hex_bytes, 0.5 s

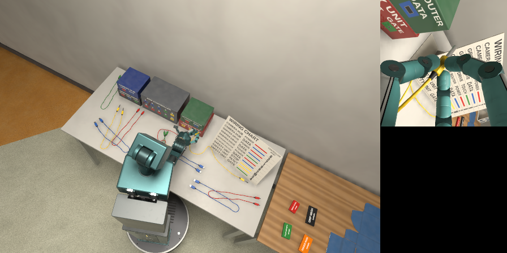R 149 1449 715, 70 42 57, 68 -65 -35, 10, tips 0 -14 152, 9 5 150, -13 8 152. Base. Camera 2449, 7 88 47, 100 -8 0

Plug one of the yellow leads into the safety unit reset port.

62C2BD82FC0087C87EFFF8007F380D81980D80D800800800800800800
